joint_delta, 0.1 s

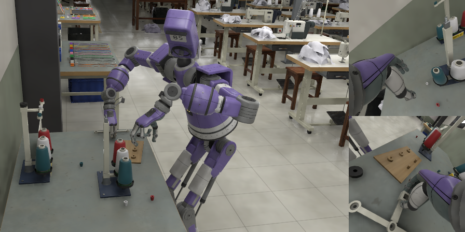R joints 80 89 -94 114 108 -33 -67, 314 -320 24, -3 -8 -100, 33 94 -8, 23, tips 15 25 125, 24 63 126, 6 63 125, -10 40 64. L joints 114 84 -76 123 74 -70 38, 471 320 292, 1 0 -100, -100 6 -1, 63, tips 15 -7 124, 23 -85 125, 6 -86 125, -10 -40 66. Torso joints 425. Base. Camera 1189 1596 985, -52 -77 -37, -84 53 6

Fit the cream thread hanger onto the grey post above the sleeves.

R519524528542467476581484t503530490i498484495m499485494r500500497 L500501500500500500500501t500500500i500500500m500500500r500499500 B500500500
